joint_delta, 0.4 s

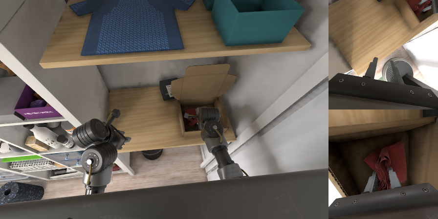R joints 5 -1 -6 88 13 -69 -99, 537 -244 41, 39 -3 -92, 92 4 38, 28. L joints -5 -5 -16 126 32 -103 -62, 414 135 189, 29 -31 -91, -73 -69 0, 32. Torso joints 941. Base. Head -6 57. Camera 140 -8 824, 53 -5 -85, -10 -99 0

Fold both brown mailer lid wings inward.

R483507489540508465502500 L500500500500500500500500 B500500500 E499500
